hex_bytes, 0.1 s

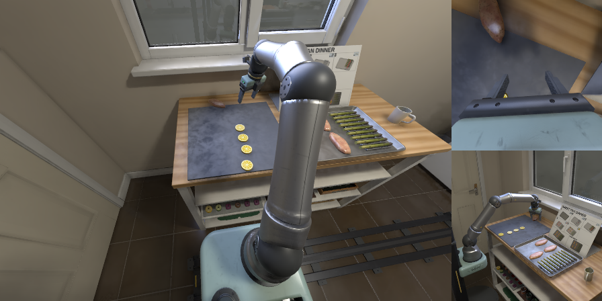R 106 420 687, -17 97 17, 83 4 56, 78. Base. Head -8 51. Camera 518, 0 77 63, 100 0 0

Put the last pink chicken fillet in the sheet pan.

8EE75F85580A8377994A1800800800800800
